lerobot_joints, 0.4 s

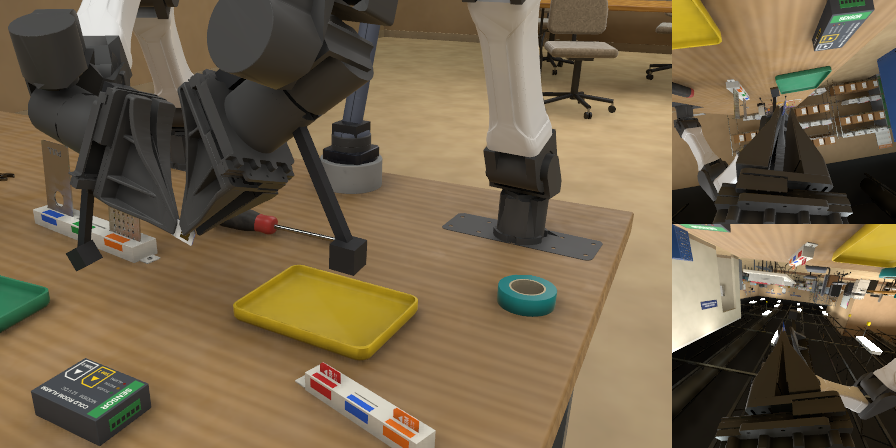R joints 32 39 85 -17 39 -32, 505 121 130, 9 98 -18, -95 3 -31, 0. L joints 6 24 81 54 41 -86, 504 155 136, 16 -78 -61, 95 -5 31, 14. Camera 887 540 350, -78 -50 -37, -54 84 0
{"right_j1.pos": 32.3, "right_j2.pos": 38.7, "right_j3.pos": 85.3, "right_j4.pos": -17.0, "right_j5.pos": 38.9, "right_j6.pos": -31.8, "right_grip.pos": 0, "left_j1.pos": 5.6, "left_j2.pos": 24.0, "left_j3.pos": 80.8, "left_j4.pos": 54.1, "left_j5.pos": 40.8, "left_j6.pos": -86.4, "left_grip.pos": 19}

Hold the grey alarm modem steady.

{"right_j1.pos": 32.3, "right_j2.pos": 38.7, "right_j3.pos": 85.3, "right_j4.pos": -17.0, "right_j5.pos": 38.9, "right_j6.pos": -31.8, "right_grip.pos": 0, "left_j1.pos": 3.2, "left_j2.pos": 34.2, "left_j3.pos": 62.3, "left_j4.pos": 64.9, "left_j5.pos": 44.1, "left_j6.pos": -87.3, "left_grip.pos": 52}
